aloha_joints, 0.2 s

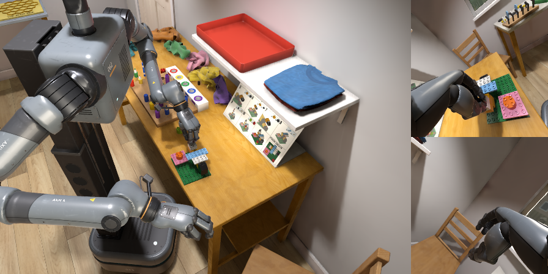R joints -50 53 32 129 -139 25 -153, 419 -412 297, 47 -6 -88, 87 -15 47, 44, tips 17 16 124, 26 77 125, 6 77 125, -13 40 67. L joints -3 60 -61 132 0 -42 38, 324 89 119, 1 -4 -100, -74 67 -3, 6, tips 17 -36 124, 25 -59 124, 6 -58 124, -14 -43 56. Torso joints 770. Base. Camera 465 -776 1045, -5 69 -72, 100 8 1
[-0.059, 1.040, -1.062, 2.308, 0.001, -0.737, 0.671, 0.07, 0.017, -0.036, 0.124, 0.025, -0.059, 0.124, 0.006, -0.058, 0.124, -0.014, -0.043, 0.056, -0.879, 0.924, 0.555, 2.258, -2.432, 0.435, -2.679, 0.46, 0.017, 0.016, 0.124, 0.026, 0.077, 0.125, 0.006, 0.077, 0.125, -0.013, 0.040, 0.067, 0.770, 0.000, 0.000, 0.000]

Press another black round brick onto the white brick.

[-0.050, 1.038, -1.063, 2.302, 0.013, -0.738, 0.668, 0.00, 0.018, -0.054, 0.118, 0.024, -0.051, 0.121, 0.006, -0.050, 0.121, -0.013, -0.042, 0.057, -0.877, 0.925, 0.554, 2.257, -2.431, 0.436, -2.678, 0.47, 0.017, 0.016, 0.124, 0.027, 0.077, 0.125, 0.006, 0.077, 0.125, -0.013, 0.041, 0.066, 0.770, 0.000, 0.000, 0.000]
